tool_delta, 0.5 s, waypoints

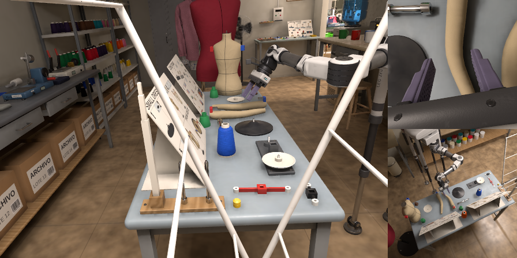R 216 365 1234, -60 79 -12, -20 0 98, 50. Base. Camera 467, -3 38 92, 100 8 0

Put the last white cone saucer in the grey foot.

R459698495463500547500
